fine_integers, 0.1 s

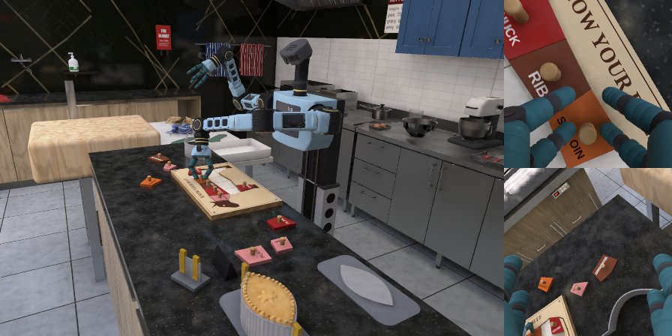R 397 -467 406, 80 -8 -60, -41 -80 -44, 112, tips 19 -66 131, 19 66 131, -19 66 131, -19 -66 131. L 534 -24 47, 19 36 -91, 86 -50 -2, 24, tips 19 20 131, 19 -20 131, -19 -20 131, -19 20 131. Base. Camera 1043 1321 612, -46 -82 -34, -88 48 3
39732,-46719,40568,-24844,8774,-12826,11170,1857,-6585,13116,1857,6569,13122,-1857,6569,13122,-1857,-6569,13122,53399,-2447,4720,-24949,-14276,-5162,2411,1857,2013,13131,1857,-2018,13113,-1857,-2035,13106,-1857,2011,13075,0,0,0

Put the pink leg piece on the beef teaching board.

39734,-46700,40573,-24844,8768,-12844,10022,1857,-5385,13116,1857,5369,13122,-1857,5369,13122,-1857,-5369,13122,53419,-2500,5849,-24949,-14275,-5161,2443,1857,1979,13104,1857,-2034,13107,-1857,-2019,13123,-1857,2040,13074,6,-17,0
